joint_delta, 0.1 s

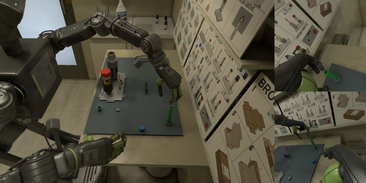R joints 73 98 -67 119 -48 41 -154, 402 -280 179, -1 82 -57, 100 1 -1, 96, tips 15 -12 123, 21 106 124, 4 106 125, -13 107 122, -28 104 102. L joints 113 0 -114 51 118 -51 8, 625 -78 162, 0 0 -100, -78 63 0, 40, tips 15 -20 124, 24 -74 125, 6 -74 125, -10 -40 66, -21 -39 60. Torso joints 343. Base. Camera 518 -617 674, -2 74 -67, 100 2 0

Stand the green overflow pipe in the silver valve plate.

R500500501501499500503500t500500500 L465444516411446480549499t500500500i500500500m500500500r500500500l500500500 B500500500
